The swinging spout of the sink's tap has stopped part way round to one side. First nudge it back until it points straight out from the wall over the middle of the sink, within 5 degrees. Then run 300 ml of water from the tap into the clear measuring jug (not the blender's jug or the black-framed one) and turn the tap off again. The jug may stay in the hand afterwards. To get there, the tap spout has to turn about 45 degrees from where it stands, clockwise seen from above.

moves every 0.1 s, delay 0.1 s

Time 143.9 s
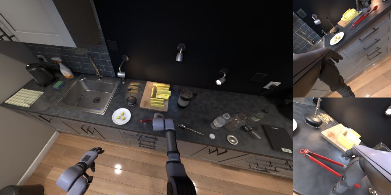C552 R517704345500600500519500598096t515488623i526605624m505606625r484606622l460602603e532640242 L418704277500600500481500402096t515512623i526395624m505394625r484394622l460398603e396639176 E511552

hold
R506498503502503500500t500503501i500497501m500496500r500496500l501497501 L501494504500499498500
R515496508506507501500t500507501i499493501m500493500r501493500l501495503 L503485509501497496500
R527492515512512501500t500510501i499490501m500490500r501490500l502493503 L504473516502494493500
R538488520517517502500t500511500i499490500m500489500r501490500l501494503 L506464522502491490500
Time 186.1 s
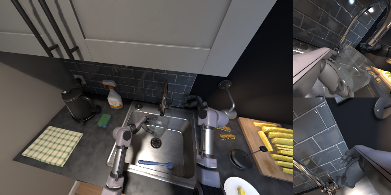C546 R561632368428550549556500583040t515519625i523574625m505574625r487574621l466575610e555635250 L513654335592537489487502401096t514509623i526390622m505393626r484397622l461402605e458655236 E512546

Li499529505m499525500r499505501
Li499528506m499525500r499505501
Li499528506m499525500r499505501
Li499528506m499525500r499505501
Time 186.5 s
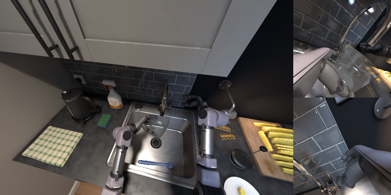C546 R561632368428550549556500583040t515519625i523574625m505574625r487574621l466575610e555635250 L513654335592537489487502401096t514509623i526391622m505393626r484397622l461402605e458655236 E512546

Li499529505m499525500r499505501
Li499529505m499525500r499505501
Li499529505m499525500r499505501
Li499528505m499525500r499505501
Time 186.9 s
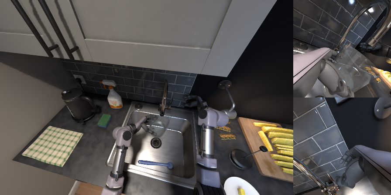C546 R561632368428550549556500583040t515519625i523574625m505574625r487574621l466575610e555635250 L513654335592537489487502401096t514509623i526391622m505393626r484397622l461402605e458655236 E512546

Li499528506m499525500r499505501
Li499528506m499525500r499505501
Li499528506m499525500r499505501
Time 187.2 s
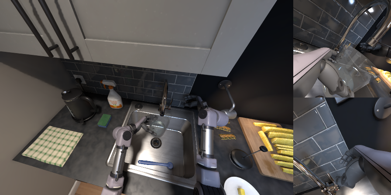C546 R561632368428550549556500583040t515519625i523574625m505574625r487574621l466575610e555635250 L513654335592537489487502401096t514509623i526391622m505393626r484397622l461402605e458655236 E512546

Li499529505m499525500r499505501
Li499529505m499525500r499505501
Li499529505m499525500r499505501
Li499528505m499525500r499505501
Li499528506m499525500r499505501
Li499528506m499525500r499505501
Li499528506m499525500r499505501
Li499529505m499525500r499505501
Li499529505m499525500r499505501
Li499529505m499525500r499505501
Li499528505m499525500r499505501
Li499528505m499525500r499506501
Li499528506m499525500r499506501
Li499528506m499525500r499506501
Li499528506m499525500r499506502
Li499529505m499525500r499506502
Li499529505m499525500r499506502
Li499529505m499525500r499505501
Li499528505m499525500r499504501
Li499528505m499525500r499504501
Li499528505m499525500r499505501
Li499528506m499525500r499505501
Li499528506m499525500r499505501
Li499528506m499525500r499505501
Li499529505m499525500r499505501
Li499529505m499525500r499505501
Li499529505m499525500r499505501
Li499528505m499525500r499505501
Li499528505m499525500r499505501
Li499528505m499525500r499505501
Li499528505m499525500r499505501
Li499528506m499525500r499505501
Li499528506m499525500r499505501
Li499528506m499525500r499505501
Li499529505m499525500r499505501
Li499529505m499525500r499505501
Li499529505m499525500r499505501
Li499528505m499525500r499505501
Li499528505m499525500r499505501
Li499528505m499525500r499505501
Li499528505m499525500r499505501
Li499528505m499525500r499506501
Li499528506m499525500r499506501
Li499528506m499525500r499506501
Li499528505m499525500r499506502
Li499529505m499525500r499506502
Li499529505m499525500r499506502
Li499528505m499525500r499505501
Li499528505m499525500r499504501
Li499528505m499525500r499504501
Li499528505m499525500r499505501
Li499528505m499525500r499505501
Li499528505m499525500r499505501
Li499528506m499525500r499505501
Li499528506m499525500r499505501
Li499528505m499525500r499505501
Li499529505m499525500r499505501
Li499529505m499525500r499505501
Li499528505m499525500r499505501
Li499528505m499525500r499505501
Li499528505m499525500r499505501
Li499528505m499525500r499505501
Li499528505m499525500r499505501
Li499528505m499525500r499505501
Li499528505m499525500r499505501
Li499528505m499525500r499505501
Li499528505m499525500r499505501
Li499528505m499525500r499505501
Li499528505m499525500r499505501
Li499528505m499525500r499506501
Li499528505m499525500r499506501
Li499528505m499525500r499506501
Li499528505m499525500r499506502
Li499528505m499525500r499506502
Li499528505m499525500r499506502
Li499528505m499525500r499505501
Li499528505m499525500r499504501
Li499528506m499525500r499504501
Li499528506m499525500r499505501
Li499528505m499525500r499505501
Li499529505m499525500r499505501
Li499529505m499525500r499505501
Li499528505m499525500r499505501
Lt502477501i499528505m499525500r499505501
Li499528505m499525500r499505501
Li499528505m499525500r499505501
Li499528505m499525500r499505501
Li499528506m499525500r499505501
Li499528506m499525500r499505501
Li499528506m499525500r499505501
Li499529505m499525500r499505501
Li499529505m499525500r499505501
Li499529505m499525500r499505501
Lt501477501i499528505m499525500r499505501
Li499528505m499525500r499505501
Li499528505m499525500r499505501
Li499528506m499525500r499505501
Li499528506m499525500r499505501
Li499528506m499525500r499505501
Li499529505m499525500r499505501
Li499529505m499525500r499505501
Li499529505m499525500r499505501
Li499528505m499525500r499505501
Li499528505m499525500r499505501
Li499528505m499525500r499505501
Li499528505m499525500r499505501
Li499528506m499525500r499505501
Li499528506m499525500r499505501
Li499528506m499525500r499505501
Li499529505m499525500r499505501
Li499529505m499525500r499505501
Lt500477501i499529505m499525500r499505501
Li499528505m499525500r499506501
Li499528505m499525500r499506501
Li499528505m499525500r499506502
Li499528505m499525500r499506502
Li499528505m499525500r499506502
Li499528505m499525500r499505501
Li499528505m499525500r499505501
Li499528505m499525500r499505501
Li499528505m499525500r499505501
Lt502478501i499528505m499525500r499505501
Li499528505m499525500r499505501
Li499528505m499525500r499505501
Li499528505m499525500r499505501
Li499528505m499525500r499505501
Li499528505m499525500r499505501
Li499528505m499525500r499505501
Li499528505m499525500r499505501
Li499528505m499525500r499505501
Li499528505m499525500r499505501
Li499528505m499525500r499505501
Li499528505m499525500r499505501
Li499528505m499525500r499505501
Li499528505m499525500r499505501
Li499528505m499525500r499505501
Li499528505m499525500r499505501
Li499528505m499525500r499505501
Li499528505m499525500r499505501
Li499528505m499525500r499505501
Lt501477501i499528505m499525500r499505501
Li499528505m499525500r499505501
Li499528505m499525500r499505501
Li499528506m499525500r499505501
Li499528506m499525500r499505501
Li499528505m499525500r499505501
Li499529505m499525500r499505501
done
